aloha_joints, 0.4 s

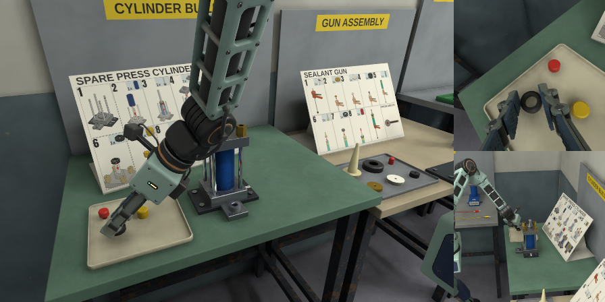R joints -68 56 -34 109 132 38 53, 475 453 45, 35 56 -75, 85 -53 0, 31. Torso joints 387. Base. Camera -9 458 400, 80 -40 -44, -45 -89 -1
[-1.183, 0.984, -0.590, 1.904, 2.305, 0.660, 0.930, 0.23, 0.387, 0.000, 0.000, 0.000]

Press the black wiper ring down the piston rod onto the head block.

[-1.156, 0.772, -0.624, 1.958, 2.005, 0.632, 1.060, 0.11, 0.388, 0.000, 0.000, 0.000]
